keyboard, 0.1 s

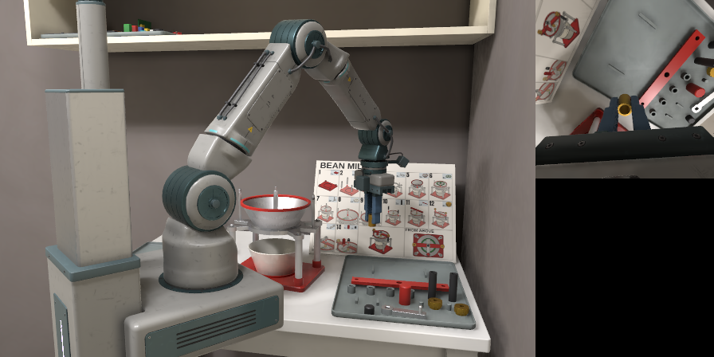R 272 335 1308, 0 100 0, 44 0 -90, 18. Base. Camera 495, 0 17 98, 100 0 0

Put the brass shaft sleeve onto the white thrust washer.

> a21 r11 w2 x17
